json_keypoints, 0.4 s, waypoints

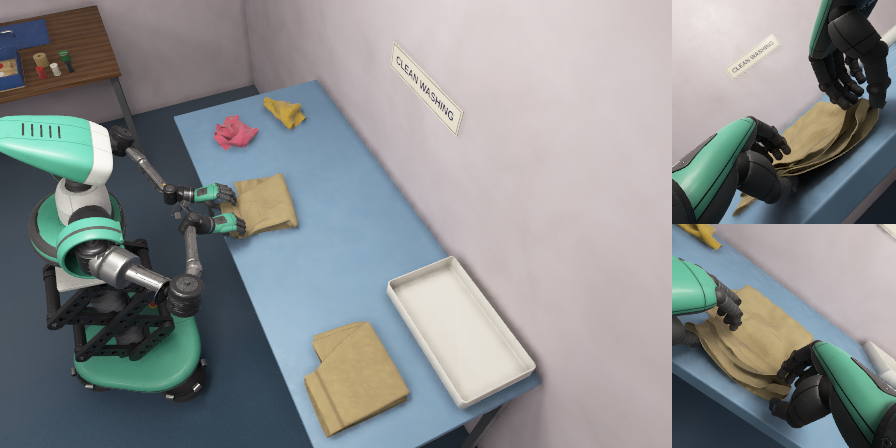R 473 -60 842, 21 13 -97, 96 13 23, 28, tips 15 26 124, 21 68 125, 4 68 125, -13 69 122, -28 71 109. L 498 71 832, 66 -17 -73, -70 23 -68, 28, tips 14 -25 125, 21 -68 125, 4 -68 125, -13 -69 121, -27 -71 109. Base. Camera 333 -1276 2320, 26 58 -77, 92 -39 2
{"right": {"points": [447.5, -75.4, 957.9, 450.3, -63.4, 836.2, 496.2, -57.2, 847.1], "thumb": [15.2, 25.5, 124.3], "index": [21.1, 68.2, 125.2], "middle": [3.9, 68.1, 125.1], "ring": [-12.7, 68.8, 121.9], "little": [-27.9, 70.6, 109.5]}, "left": {"points": [418.6, 91.1, 919.7, 480.7, 76.9, 815.2, 514.5, 65.7, 848.0], "thumb": [14.4, -24.9, 124.6], "index": [21.1, -68.4, 125.1], "middle": [4.1, -68.3, 125.4], "ring": [-12.8, -68.6, 121.4], "little": [-27.5, -70.5, 109.5]}, "base": [0.0, 0.0, 0.000]}

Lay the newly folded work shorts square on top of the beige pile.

{"right": {"points": [435.1, -76.6, 976.5, 432.5, -64.4, 854.8, 479.0, -57.8, 863.8], "thumb": [15.3, 25.0, 124.4], "index": [21.2, 68.1, 125.9], "middle": [4.0, 68.3, 125.5], "little": [-27.3, 70.0, 109.5]}, "left": {"points": [385.3, 95.6, 926.8, 441.3, 80.8, 819.0, 476.8, 69.3, 849.9], "thumb": [14.6, -24.9, 124.6], "index": [21.2, -68.2, 125.5], "middle": [4.1, -68.5, 125.4], "ring": [-12.8, -68.7, 121.4], "little": [-27.5, -70.7, 109.5]}, "base": [-0.2, 0.1, 0.000]}
